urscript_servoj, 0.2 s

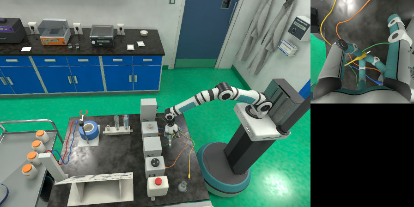R joints 1 65 63 11 65 34, 690 30 88, -21 18 -96, 73 -63 -27, 10, tips 0 -13 132, 89 -29 145, 8 10 132, -8 10 132, -89 -29 145. Torso joints 727. Base. Camera 1031 849 1330, -14 -69 -71, -99 12 8
servoj([0.0224, 1.1342, 1.0947, 0.1904, 1.1343, 0.5880])
rq_move(239)
set_thumb([0.000, -0.013, 0.132])
set_index([0.089, -0.029, 0.145])
set_middle([0.008, 0.010, 0.132])
set_ring([-0.008, 0.010, 0.132])
set_little([-0.089, -0.029, 0.145])
set_torso([0.727])
set_base([0.000, 0.000, 0.0000])

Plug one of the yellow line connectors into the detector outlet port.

servoj([-0.0536, 1.2392, 1.0053, 0.1671, 1.1512, 0.4575])
rq_move(255)
set_thumb([-0.001, -0.005, 0.126])
set_index([0.090, -0.029, 0.145])
set_middle([0.007, 0.004, 0.129])
set_ring([-0.006, 0.004, 0.127])
set_little([-0.089, -0.028, 0.145])
